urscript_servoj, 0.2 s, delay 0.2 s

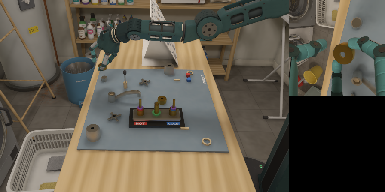R joints -12 61 32 -33 -32 -144, 809 103 129, 44 -5 -90, -89 9 -44, 41, tips 0 -27 152, 26 15 153, -25 14 153. Torso joints 732. Base. Camera 390 1001 680, 19 -78 -60, -97 -25 1
servoj([-0.2104, 1.0566, 0.5565, -0.5689, -0.5522, -2.5163])
rq_move(185)
set_thumb([0.000, -0.027, 0.152])
set_index([0.026, 0.015, 0.153])
set_middle([-0.025, 0.014, 0.153])
set_torso([0.732])
set_base([0.000, 0.000, 0.0000])

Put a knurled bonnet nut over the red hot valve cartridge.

servoj([-0.2186, 1.0237, 0.6444, -0.5361, -0.6036, -2.5562])
rq_move(210)
set_thumb([0.000, -0.028, 0.152])
set_index([0.018, 0.011, 0.150])
set_middle([-0.019, 0.011, 0.150])
